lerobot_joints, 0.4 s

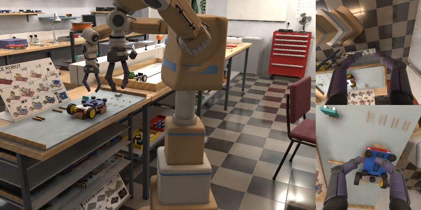R joints 94 19 -115 58 -72 15 -28, 492 -281 124, -1 -1 -100, -92 38 0, 29, tips 0 -23 146, 0 23 146. L joints 141 46 -123 128 -74 30 37, 308 308 301, 0 -1 -100, 63 78 0, 31, tips 0 24 146, 0 -23 147. Torso joints 608. Base. Camera 240 1385 588, -7 -95 -32, -100 7 2
{"right_j1.pos": 94.4, "right_j2.pos": 19.4, "right_j3.pos": -114.6, "right_j4.pos": 57.6, "right_j5.pos": -72.5, "right_j6.pos": 15.5, "right_j7.pos": -27.8, "right_grip.pos": 23, "right_thumb_x.pos": 0.0, "right_thumb_y.pos": -22.9, "right_thumb_z.pos": 145.9, "right_index_x.pos": 0.0, "right_index_y.pos": 23.0, "right_index_z.pos": 146.1, "left_j1.pos": 141.0, "left_j2.pos": 45.9, "left_j3.pos": -123.3, "left_j4.pos": 127.8, "left_j5.pos": -73.7, "left_j6.pos": 29.7, "left_j7.pos": 37.3, "left_grip.pos": 24, "left_thumb_x.pos": 0.0, "left_thumb_y.pos": 23.9, "left_thumb_z.pos": 145.8, "left_index_x.pos": 0.0, "left_index_y.pos": -23.3, "left_index_z.pos": 146.8, "t1.pos": 608.2, "forward.pos": 0.0, "left.pos": 0.0, "turn_left.pos": 0.0}

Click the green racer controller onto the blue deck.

{"right_j1.pos": 94.2, "right_j2.pos": 23.4, "right_j3.pos": -113.4, "right_j4.pos": 61.6, "right_j5.pos": -72.7, "right_j6.pos": 13.4, "right_j7.pos": -25.6, "right_grip.pos": 24, "right_thumb_x.pos": 0.0, "right_thumb_y.pos": -22.8, "right_thumb_z.pos": 146.2, "right_index_x.pos": 0.0, "right_index_y.pos": 23.2, "right_index_z.pos": 146.1, "left_j1.pos": 141.1, "left_j2.pos": 45.9, "left_j3.pos": -123.3, "left_j4.pos": 127.8, "left_j5.pos": -73.7, "left_j6.pos": 29.8, "left_j7.pos": 37.4, "left_grip.pos": 25, "left_thumb_x.pos": 0.0, "left_thumb_y.pos": 23.9, "left_thumb_z.pos": 145.8, "left_index_x.pos": 0.0, "left_index_y.pos": -23.7, "left_index_z.pos": 147.0, "t1.pos": 608.0, "forward.pos": -0.1, "left.pos": 0.0, "turn_left.pos": 0.0}
